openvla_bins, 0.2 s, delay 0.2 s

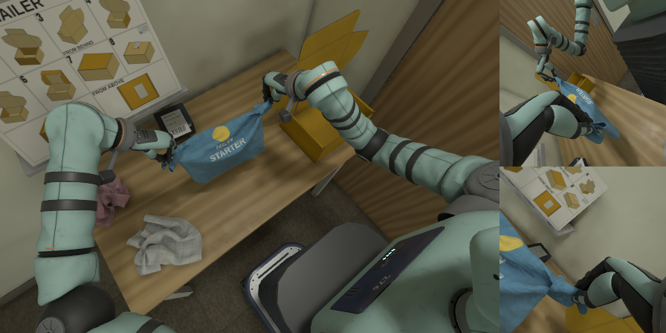R 48 -177 677, -14 28 95, -58 -80 15, 0, tips 11 31 105, 18 39 104, 4 41 105. L -191 -18 595, -3 43 90, -89 40 -22, 0, tips 12 -33 105, 18 -43 106, 3 -40 106. Base. Camera 897, 3 -42 -91

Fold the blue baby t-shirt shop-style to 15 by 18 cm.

128 128 128 128 128 128 0 128 128 128 128 128 128 128 128 128 128 128 128 128 128 128 0 128 128 128 128 128 128 128 128 128 128 128 128
